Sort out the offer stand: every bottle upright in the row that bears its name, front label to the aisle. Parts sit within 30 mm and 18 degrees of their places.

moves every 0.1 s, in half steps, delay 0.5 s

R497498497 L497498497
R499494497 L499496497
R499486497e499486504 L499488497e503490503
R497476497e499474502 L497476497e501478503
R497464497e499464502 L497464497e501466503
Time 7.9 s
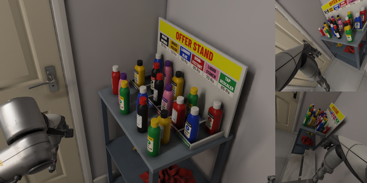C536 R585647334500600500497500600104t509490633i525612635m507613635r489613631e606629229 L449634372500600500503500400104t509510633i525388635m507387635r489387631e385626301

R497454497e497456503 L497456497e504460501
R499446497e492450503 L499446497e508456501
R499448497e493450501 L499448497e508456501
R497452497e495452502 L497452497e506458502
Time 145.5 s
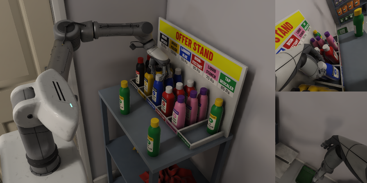C536 R599597294500600500589500546104t509490633i525612635m507613635r489613631e514580229 L527664515500600500415500553023t515469634i526431635m506430635r489453560e429603494

L486464488t499507500i500493500m500493500r500501503
L468452477t498509501i499490500m500490500r500503507
L437454464t499508500r500503507
L406464456m500497500r500502507
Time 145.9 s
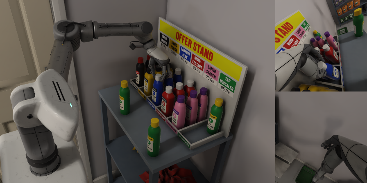C536 R600597294500600500589500546104t509490633i525612635m507613635r489613631e514580229 L526663516500600500415500553027t515471634i526429636m506427635r489453560e429602494

L389480455
L385492458r500500503
L391502461
L404506466497498501500
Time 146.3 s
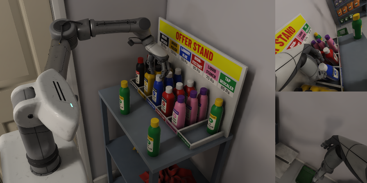C536 R600597294500600500589500546104t509490633i525612635m507613635r489613631e514580229 L522656512500600500415500553042t514478634i526420636m506419635r489455565e420601492

L427506473
L452504479
L477502489
hold
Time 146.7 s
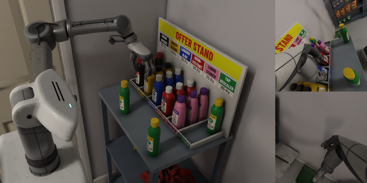C536 R599597294500600500589500546104t509490633i525612635m507613635r489613631e514580229 L499652503501600501415500552047t513481634i525418636m506418635r489456571e396604487

hold
hold
L496518499t500498500i500502500m501502500
L496538499t501495500i500506500m501505500
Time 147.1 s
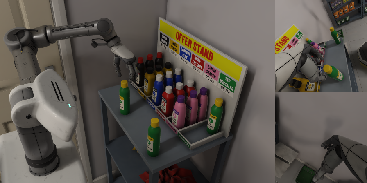C536 R599597294500600500589500546104t509490633i525612635m507613635r489613631e514579229 L486653498501600500414500552047t513481634i525418636m506418635r489456571e385607482

L496538499t501492500i500509500m500508500
L498528499t502490501i500510500m500510500
L498518499t502490501i500508500m500511500
L499508497t501491500i500506500m500501500
